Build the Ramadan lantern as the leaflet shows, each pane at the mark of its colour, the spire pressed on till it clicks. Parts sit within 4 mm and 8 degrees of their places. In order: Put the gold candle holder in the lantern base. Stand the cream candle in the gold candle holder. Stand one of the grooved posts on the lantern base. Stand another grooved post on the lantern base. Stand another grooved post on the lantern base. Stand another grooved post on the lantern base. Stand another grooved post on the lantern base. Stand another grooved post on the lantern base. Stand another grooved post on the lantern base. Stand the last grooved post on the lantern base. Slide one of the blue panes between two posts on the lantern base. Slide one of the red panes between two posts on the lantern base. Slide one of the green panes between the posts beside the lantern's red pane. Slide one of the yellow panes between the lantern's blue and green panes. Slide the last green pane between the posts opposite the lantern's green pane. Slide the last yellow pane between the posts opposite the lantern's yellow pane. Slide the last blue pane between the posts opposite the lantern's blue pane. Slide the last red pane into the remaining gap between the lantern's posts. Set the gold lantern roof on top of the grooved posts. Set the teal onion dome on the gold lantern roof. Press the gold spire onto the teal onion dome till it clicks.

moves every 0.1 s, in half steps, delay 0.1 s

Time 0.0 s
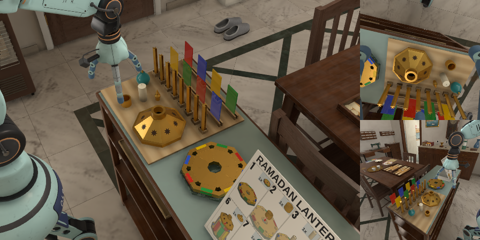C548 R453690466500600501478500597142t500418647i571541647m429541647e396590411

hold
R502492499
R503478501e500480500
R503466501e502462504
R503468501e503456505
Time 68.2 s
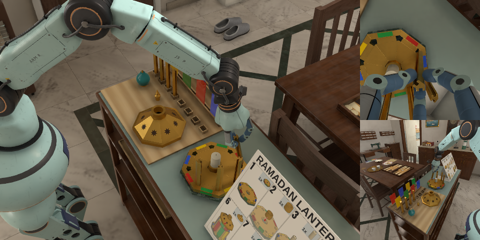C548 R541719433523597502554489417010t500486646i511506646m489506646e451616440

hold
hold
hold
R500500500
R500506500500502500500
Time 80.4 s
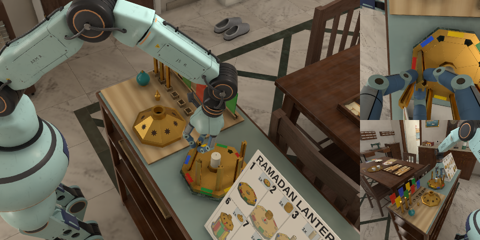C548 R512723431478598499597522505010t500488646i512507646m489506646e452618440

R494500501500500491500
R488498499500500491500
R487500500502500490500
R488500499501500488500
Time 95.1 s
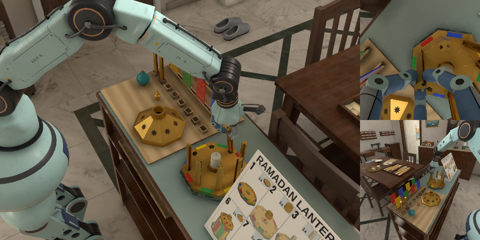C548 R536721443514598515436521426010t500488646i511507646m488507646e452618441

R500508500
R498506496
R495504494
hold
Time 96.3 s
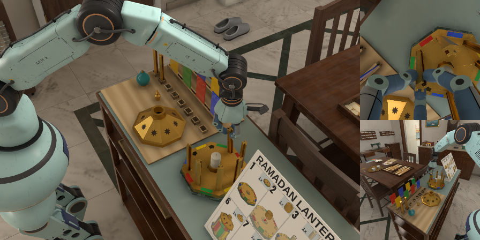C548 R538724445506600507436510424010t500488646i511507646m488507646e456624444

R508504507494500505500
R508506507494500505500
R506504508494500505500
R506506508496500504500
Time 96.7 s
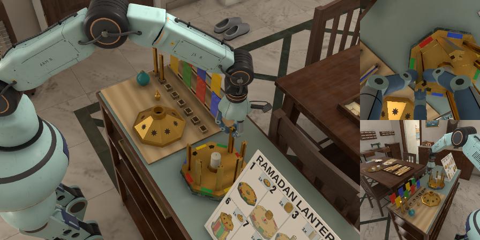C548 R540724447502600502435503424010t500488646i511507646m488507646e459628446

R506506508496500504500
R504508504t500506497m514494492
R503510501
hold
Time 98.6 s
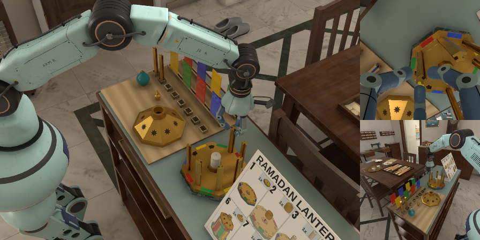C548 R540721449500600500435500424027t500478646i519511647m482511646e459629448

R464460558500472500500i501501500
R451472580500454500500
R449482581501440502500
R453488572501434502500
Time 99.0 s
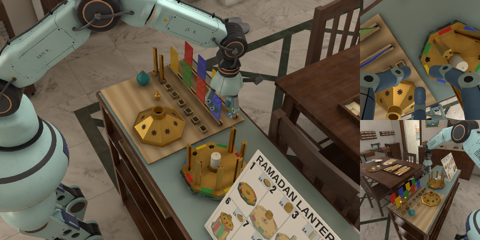C548 R530713464500600499462500407031t500477646i520512647m480512647e451617455

R457492566501432502500
R459492565501432502500
R458494568501430502500
R457494566501432502500
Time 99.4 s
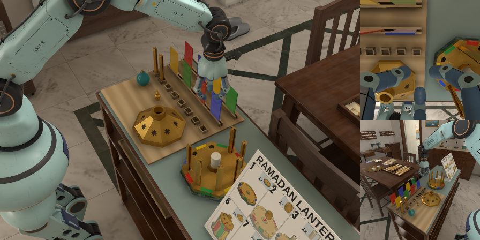C548 R522712477500600499507499400031t500477646i520512647m480512647e446613460

R457496566501432502500
R459496565501432502500
R457498566501432502500
R457498566503432501500
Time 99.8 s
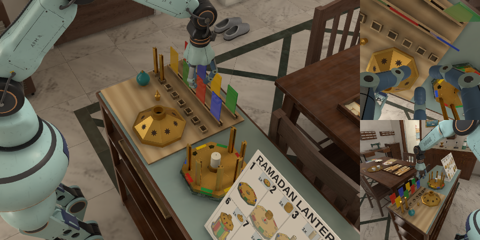C548 R512711493500600499561499421031t500477646i520512647m480512647e439609467

R459498565503432501500
R459498565501432502500
R457500566501430502500
R457502566501432502500
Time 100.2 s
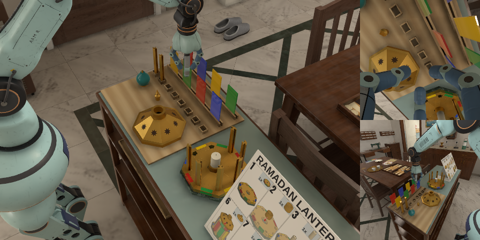C548 R503711506500600499590500456031t500477646i520512647m480512647e435607471

R459502565500432500500
R457502566500432500500
R458504568501432502500
R456506569501434502500
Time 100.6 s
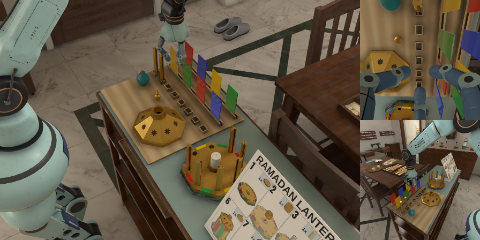C548 R494711520500600499600500507031t500477646i520512647m480512647e431606477

R453508572501442502500
R453512572501454502500
R461518562503470501500
R472520543503484501500
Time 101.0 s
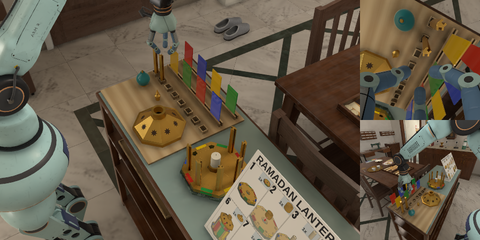C548 R483714537500600499588501547031t500477646i520512647m480512647e428609486

R486522521
R496524506500498500500
R501520502
R500514500
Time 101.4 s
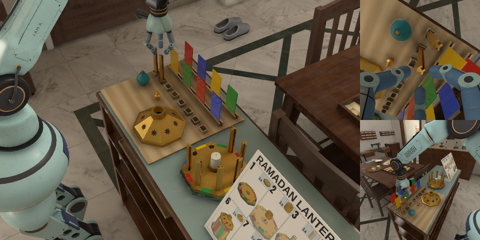C548 R481719540500600499587501550031t500477646i520512647m480512647e428611489

R500506500
hold
hold
R500520500
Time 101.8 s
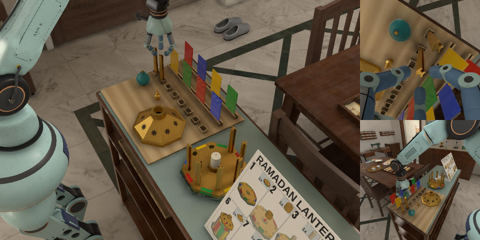C548 R481720540500600500587501550031t500477646i520512647m480512647e429611489

R499540498t500504500i497498500m504498500
R499540498t500503499i495497498m504498498
R500528500t500503500i497498500m503498500
R500514500t500503499i496497498m504498498
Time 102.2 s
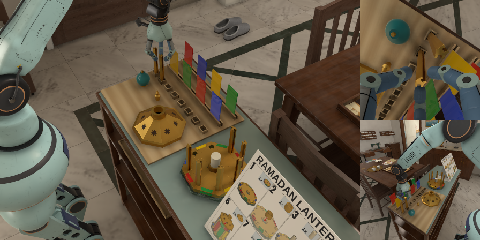C548 R481727540499600499587501550024t500480646i517510646m483510646e431614491

Rt500501501i500500501m500500501
Rt500503499i496498499m503498499
R500500500t500503501i498499501m502499501
Rt500504501i497498501m503498501
Rt500503501i497498501
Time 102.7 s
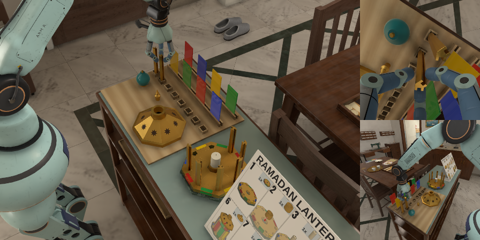C548 R481728540500600500587501550018t500483646i514508646m485509646e431614491

Rt500505500i496498500m503498500
Rt500506500i495497500m504497500
Rt500502500i499499500m502499500
Rt500503498i494496497m505497497
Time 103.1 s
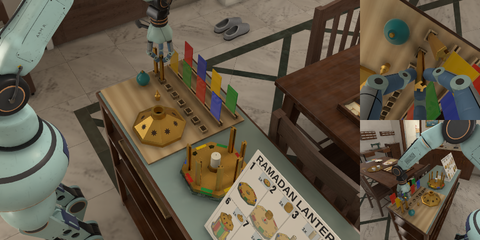C548 R481728540500600500587501550013t500487647i512507647m487508647e431614491

Rt500507495i489494493m510494494
Rt500510494i486492491m513493492
Ri487493492
hold
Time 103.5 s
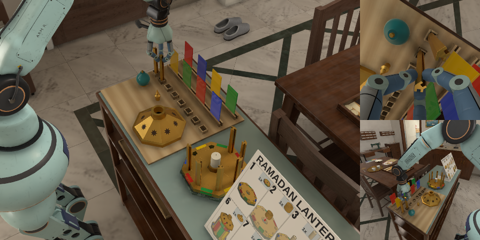C548 R481728540500600500587501550010t500488646i511505646m488507646e431614491

hold
R500484500i487494493
R501466497
R505456484502502499500
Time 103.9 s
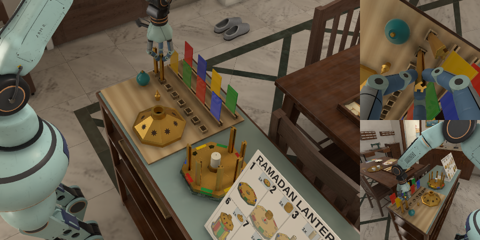C548 R481725540500600500587501550010t500488646i511505646m488507646e430614491

R511458463500506500500
R524464432500516500500
R534472403500526500500
R540480386498540501500
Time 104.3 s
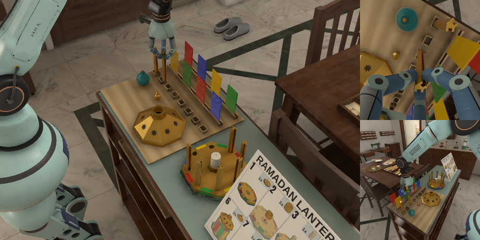C548 R486716526500600500592500540010t500488646i511505646m488507646e429606481

R541486381498548501500
R541490381498552501500
R542490378498554501500i487495493m513494493
R540494379500552500500
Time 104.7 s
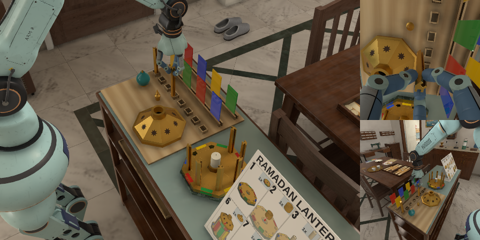C548 R495714500499600500600501502010t500488646i511506646m488507646e431602469

R541496377502552504500
R542498378505552511500
R543500380509552518500
R545504379511552521500
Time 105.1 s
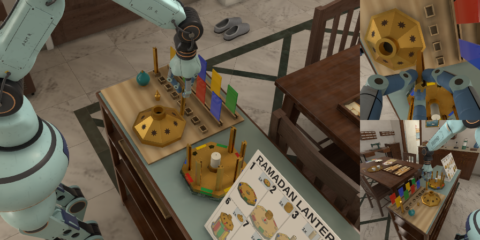C548 R503713476494600505595507468010t500488646i511506646m488507646e434603460

R545506379509550522500
R540510391505540515500
R531512409500528509500
R522514433498516505500
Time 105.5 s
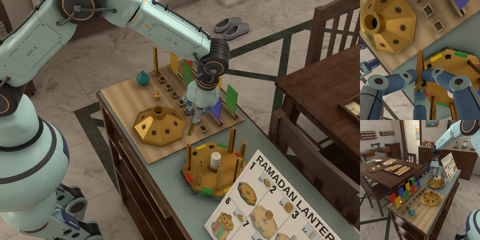C548 R512715452484598515577522440010t500488646i511506646m488507646e445610447

R517514454499508503500
R510516470t500505497i490498495m509496495
R504518482t500505498
R501518493499500498500m510496495
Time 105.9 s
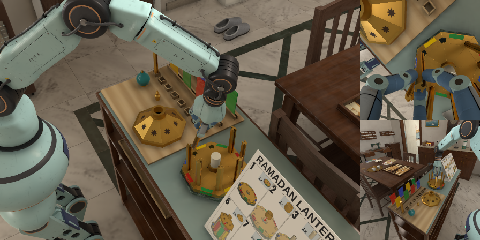C548 R515718443483597516573524436011t500488646i511506646m487507646e450615441

R502514499
R501508502
hold
hold
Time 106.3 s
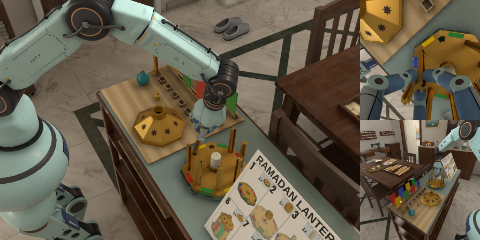C548 R515721442483597516573523435011t500488646i511507646m487507646e451617441

hold
R500502500500496500500
R501504502501490502500
R502506504499490503500
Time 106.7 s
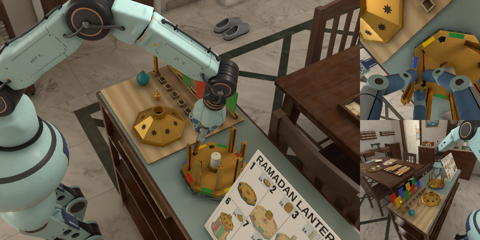C548 R515721442482597515575523438011t500488646i511507646m487507646e451617441

R501508502
R500506500
R500506500
R502506499i491496496m511496495
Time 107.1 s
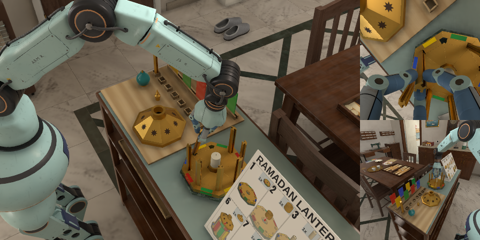C548 R515722443481597514576523440011t500488646i511507646m487507646e452618441

R504504496
R505502493
R502500499498500496500
R494500505495500494500
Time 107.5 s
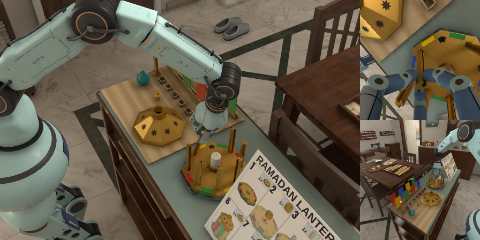C548 R516723442482597514576522439011t500488646i511507647m487508646e452619441

R489500510492500493500
R491500509491500491500
R490500507494500492500
R491500509494500492500
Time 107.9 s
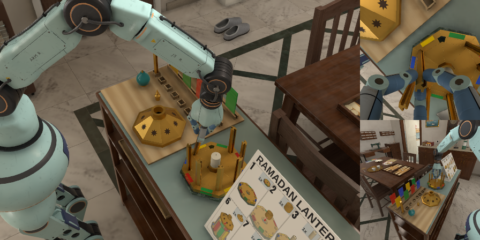C548 R514724444488599508577514438011t500488646i511507647m488508646e449614443

R491500509494500492500
R491500509494500492500
R490502507495500494500
R492504506495498494500
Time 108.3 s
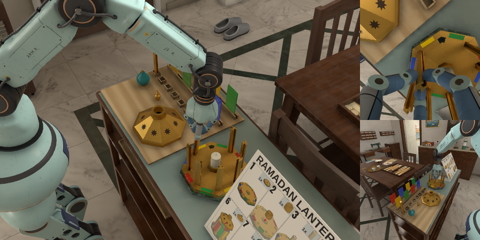C548 R512724445494600504578507438011t500488646i511507647m488508646e446611446

R492506506495500494500
R493506508496500496500
R492506506496500496500
R496508504
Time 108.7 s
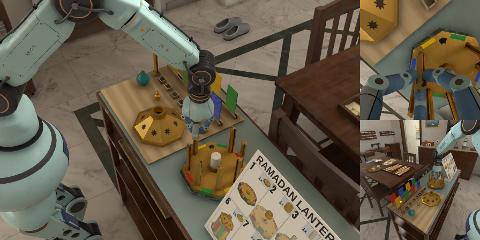C548 R511725446497600501578502438011t500488646i511507647m488508646e444609447

R499508503
R500506500
hold
hold
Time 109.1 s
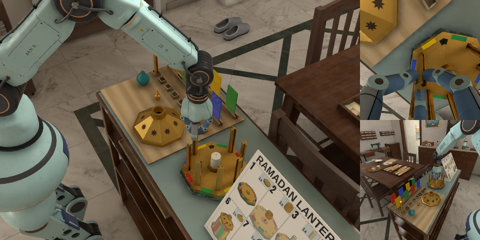C548 R511727447498600500578501438011t500488646i511507647m488508646e444609448

hold
Rt500502499i495498498m506498498
Rt500499500i499500500m501500500
Rt500498500i502501500m498501500
Rt500496500i504502500m496502500
Rt500494500i506503500m495503500
Ri505503500m495503500
Rm499501500
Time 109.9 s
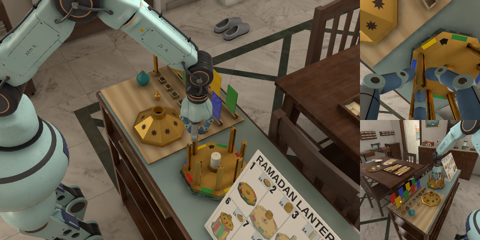C548 R511727447498600500578501438021t500482647i515509647m483510647e444609448

hold
Rm501499500
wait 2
R500482500
R499466503t500496500i503501500m497502500
